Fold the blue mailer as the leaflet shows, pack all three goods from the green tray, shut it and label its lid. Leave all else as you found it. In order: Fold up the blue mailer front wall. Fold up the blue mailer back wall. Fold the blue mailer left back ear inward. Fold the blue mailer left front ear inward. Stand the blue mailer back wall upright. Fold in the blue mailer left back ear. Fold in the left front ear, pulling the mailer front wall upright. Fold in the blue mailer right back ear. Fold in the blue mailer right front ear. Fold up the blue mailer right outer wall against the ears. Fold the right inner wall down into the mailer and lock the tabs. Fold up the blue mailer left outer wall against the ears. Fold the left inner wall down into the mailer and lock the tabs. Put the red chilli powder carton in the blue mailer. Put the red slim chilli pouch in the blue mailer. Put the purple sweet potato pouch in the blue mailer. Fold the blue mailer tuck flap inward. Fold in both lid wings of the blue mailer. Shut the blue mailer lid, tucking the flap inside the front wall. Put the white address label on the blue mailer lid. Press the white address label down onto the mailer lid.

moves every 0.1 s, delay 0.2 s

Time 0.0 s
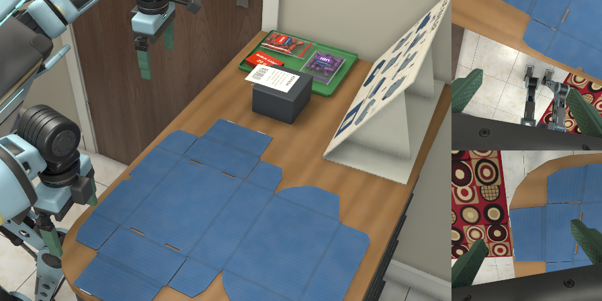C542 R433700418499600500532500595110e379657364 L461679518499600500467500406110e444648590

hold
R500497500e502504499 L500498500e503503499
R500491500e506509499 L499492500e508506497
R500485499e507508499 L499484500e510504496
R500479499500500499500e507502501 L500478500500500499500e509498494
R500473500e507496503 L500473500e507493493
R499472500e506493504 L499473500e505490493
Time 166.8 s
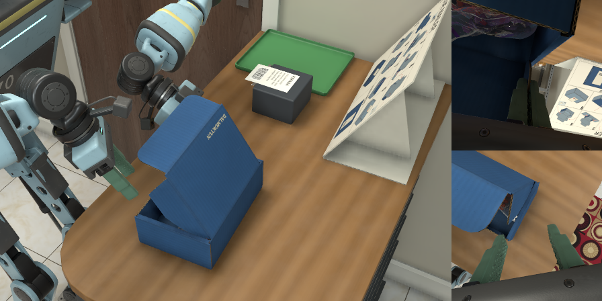C542 R460677426546589504532488406068e374637378 L496699479580547463540503592002e485657567

R521484526501473505500
R526494535503477505500
R529501542504479505500
R530504545505481505500
R529505544505483505500
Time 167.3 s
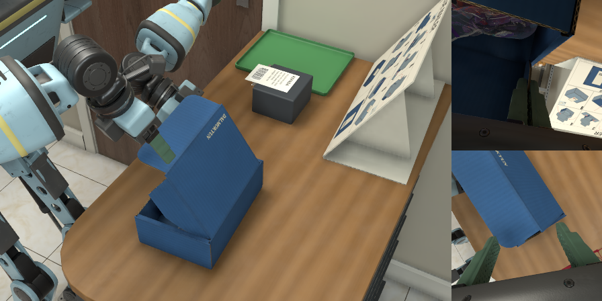C542 R474668442528592527577495436075e394636388 L496699479580547463540503592002e485657567

R525507539504485504500
R519512532503489503500
R512518522502494502500
R507521514
R504516508
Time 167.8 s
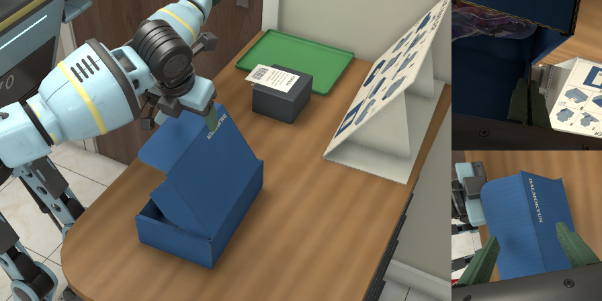C542 R486674462513591539590506457075e412640405 L496699479580548463540503592002e485657567

R502510505e502501502
hold
hold
R500501500 L500500500
hold
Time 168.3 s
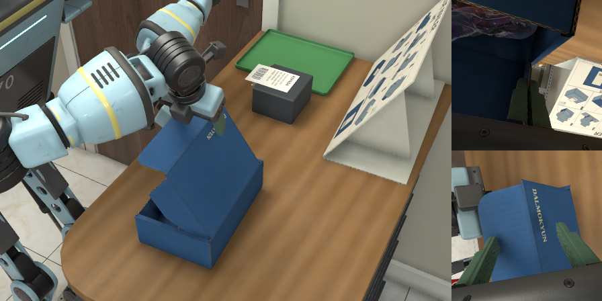C542 R487679464513591539590506457075e413642406 L496699479580547463540503592002e485657567

hold
L500500500500500500528
hold
hold
hold
L499500500
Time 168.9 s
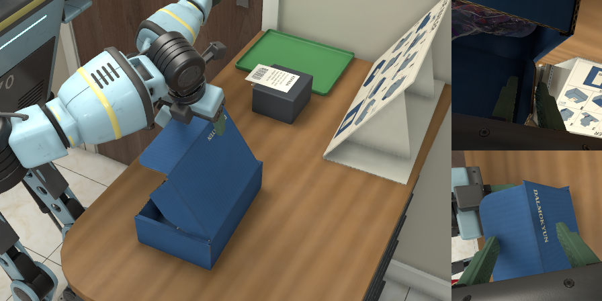C542 R487679464513591539590506457075e413642406 L496699479580547463540503592030e485657567

L494497503
L486492506
L481486511502502501500
L479484515505505502500
L489486516510512505500
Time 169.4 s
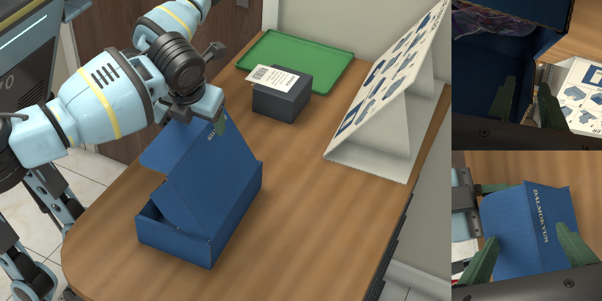C542 R487679464513591539590506457075e413642406 L491696481579548463542502591030e485655568

L502491517515519509500e495473544
L509493517517522511500e491472549
L510494518517523511500e488476545
L510493518517523510500e488481538
L509494519518523510500
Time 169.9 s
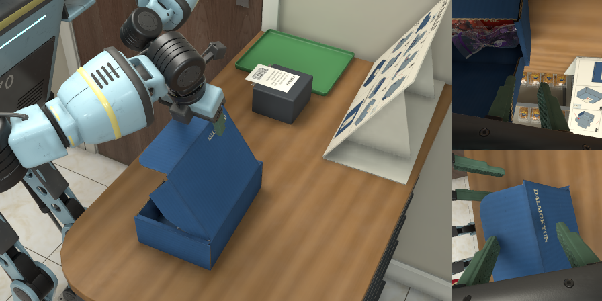C542 R487679464513591539590505457075e413642406 L491690491556570455570489571030e482642589

L510498513514525508500
L511507505510527506500
L512515500507529503500
L513519496503530501500
L512518495501527500500
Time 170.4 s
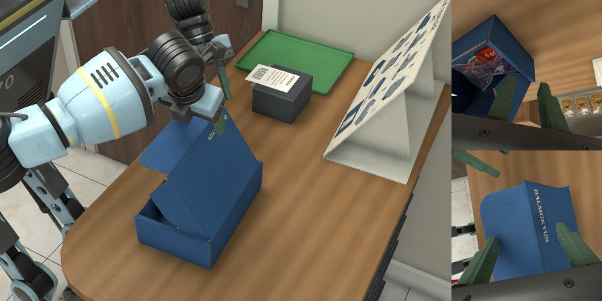C542 R487679464513591539590506457075e413642406 L496691496524585453596487526030e478641598

L509514496501522500500
L505508497501513500500
hold
hold
hold
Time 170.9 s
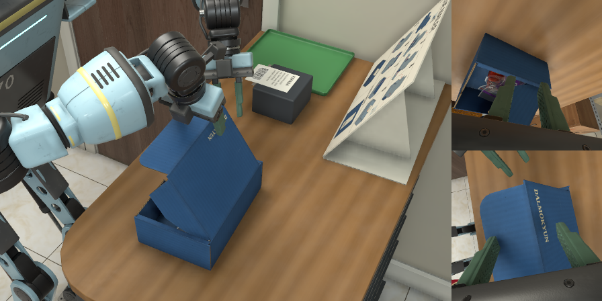C542 R487679464513591539590506457075e413642406 L501698494508586449599488494030e480646597

L500504495501506501540e503499491
L500509488502512503500
L500516480504519506500
L500521475505524508500
L499521478504520506500
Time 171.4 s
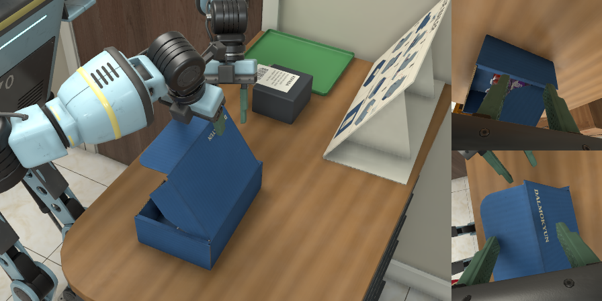C542 R487679464513591539590506457075e413642406 L501701489495587452597493477059e482647589

L498519485502513504500
L498517492
L498517495
L499513497
L499515498
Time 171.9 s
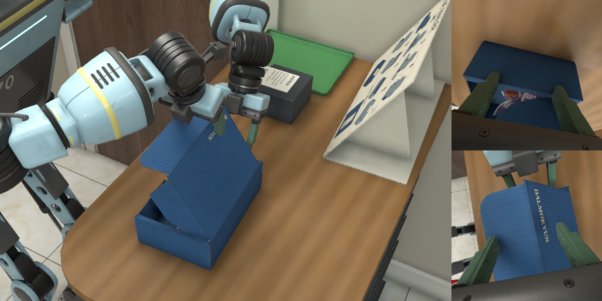C542 R487679464513591539590505457075e413642406 L500710481480588457590500457069e485654577

L499516499
hold
hold
hold
R498508498
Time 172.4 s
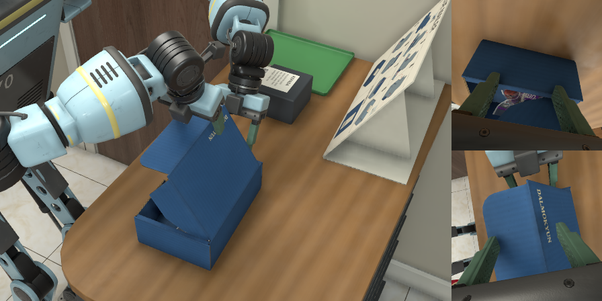C542 R487679465513591539590506457075e413642406 L500710481479587456590500457069e485654577

R495516498500501500500
R496521498
R499522499
R501523499
R502523498
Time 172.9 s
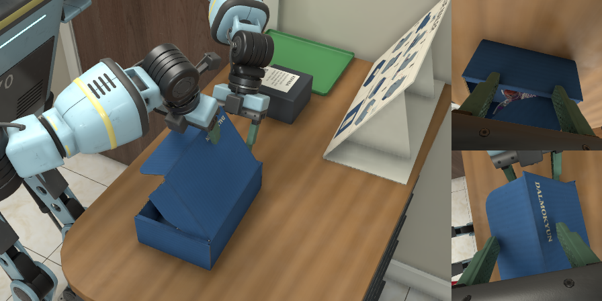C542 R484687465513591539590506456075e412646403 L500710481479587456590500457069e485654577

R503524498499500498500
R504522497498500497500
R505520497498500496500
R505518497497500495500
R503516498496500493500
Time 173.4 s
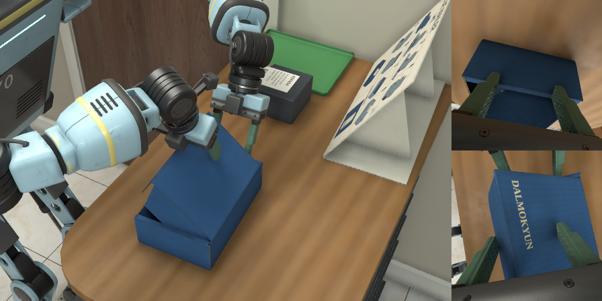C542 R485698464517591537590501456075e411652401 L500710481479587456590500457069e485654577

R501514499495501491500
R500513499495501490500
R500512499495500489500
R500511499495500490500
R500510500495500491500e496497496
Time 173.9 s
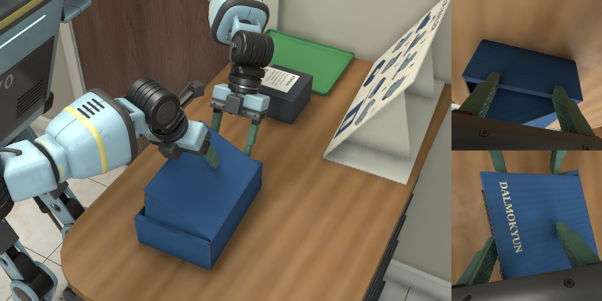C542 R484704465533590530588482457075e407653398 L500710481479587456590500457069e485654577

R501506499497500494500
hold
R502502498
hold
hold
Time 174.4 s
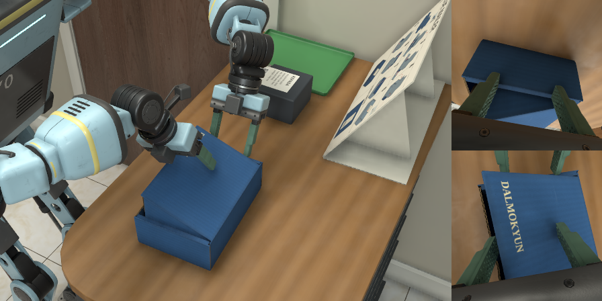C542 R483707465541588526586472458075e406652396 L500710481479587456590500457069e485654577

R498503501500500501530
R494504503500500502500
R492505503
R493506503
R496509502
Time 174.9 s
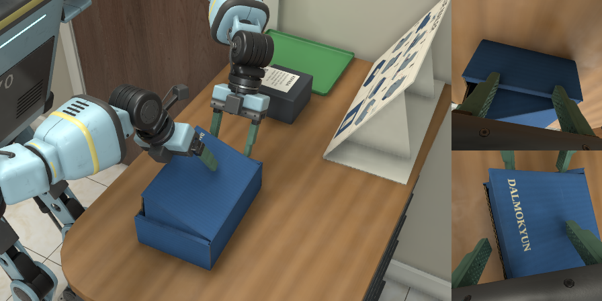C542 R480708467539588526587474458105e406653396 L500710481479587456590500457069e485654577

R496512502501500501500
R497514502
R498514501
R499513500
R499512500
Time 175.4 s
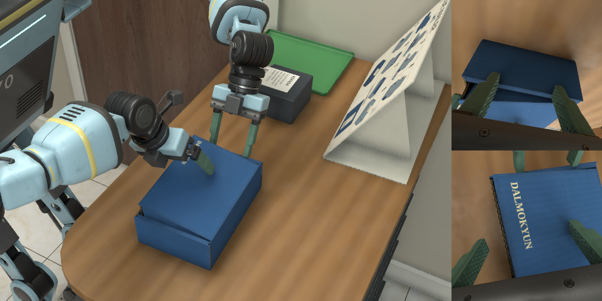C542 R478713467540588526586473458106e405655396 L500710481479587456590500457069e485654577

R500510500
R500509500 L499514498
L499506499503501499500
R500505500 L499497500
L499495500
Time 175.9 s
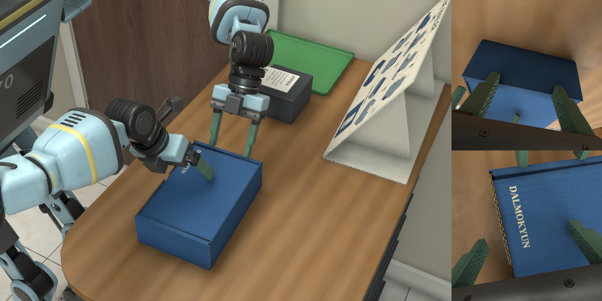C542 R478715468541588526586472458106e405657395 L500710481479588457590500457069e485654576

L500496500500501500500
hold
hold
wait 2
L501502500
L501503500
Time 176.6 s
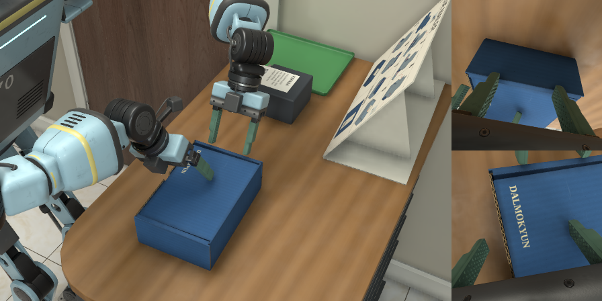C542 R478715467541588526586472458105e405657395 L500708481479588458590500456070e485653576

hold
hold
hold
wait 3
R499496500 L502493502500499500460
R498487500 L502486506499496502500
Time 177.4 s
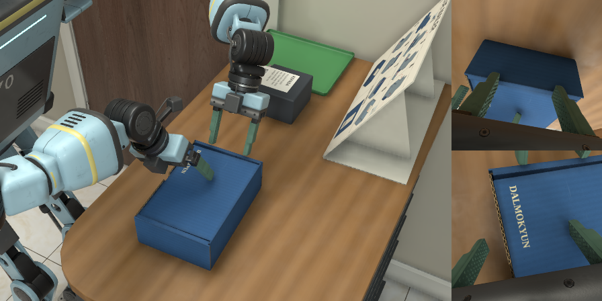C542 R478715467541588526586472458105e405657395 L500709481479588458590500456070e485653576

R499474498501504503500 L500482513497489507500
R498470496502508504500 L498484519495481513500e495496530
R501478490505515505500e497485498 L498488524494475517500
R503491483506522508500 L498492525493471520500
R504496479507526509500 L497494525492470521500
